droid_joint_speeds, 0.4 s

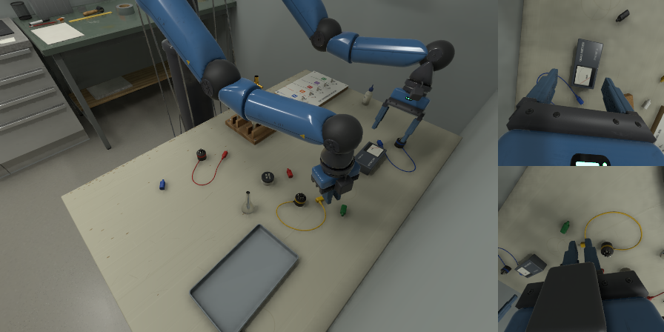R joints -6 45 53 10 -92 30, 694 -107 952, 8 18 -98, -38 -90 -20, 16. L joints 7 45 56 21 -101 91, 684 210 983, 2 -34 -94, -100 -7 0, 81. Torso joints 733. Base. Camera 819 -519 1470, -49 46 -74, 68 73 1

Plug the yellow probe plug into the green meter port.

[0.00, 0.00, 0.03, 0.00, -0.03, 0.01, 0.83, 0.00, 0.00, 0.03, 0.00, -0.03, 0.01, 0.14, -0.076, 0.000, 0.000, 0.000]
